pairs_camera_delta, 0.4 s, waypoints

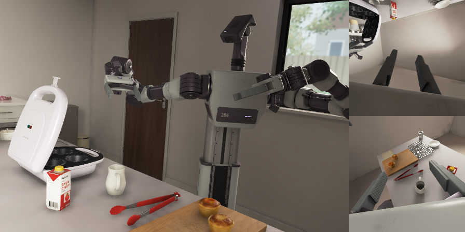R -193 -77 1160, 37 54 -76, -89 -4 -46, 104. L 209 -65 975, -92 29 -26, 24 -10 -97, 44. Camera 466, 8 -99 -14

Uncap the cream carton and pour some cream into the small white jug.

R: position x=-44 y=+55 z=-38 rotation rx=+0.8 ry=+9.2 rz=+0.8 | L: position x=-24 y=+27 z=-8 rotation rx=-8.3 ry=+9.9 rz=-11.8
